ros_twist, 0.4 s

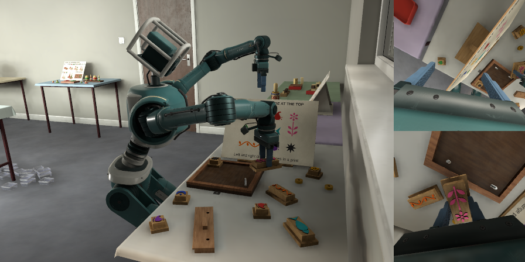R 466 -175 96, 0 -1 -100, -34 94 -1, 39. L 503 211 324, 0 0 -100, 0 -100 0, 110. Base. Camera 265 -1355 580, -5 96 -29, 100 4 -4

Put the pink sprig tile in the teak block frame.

right_twist: {linear: {x: -0.174, y: 0.190, z: -0.003}, angular: {x: -0.01, y: -0.01, z: -1.28}}
right_gripper: {position: 0.029}
left_twist: {linear: {x: 0.000, y: 0.000, z: 0.000}, angular: {x: 0.00, y: 0.00, z: 0.00}}
left_gripper: {position: 0.110}
cmd_vel: {linear: {x: 0.000, y: 0.000}, angular: {z: 0.000}}
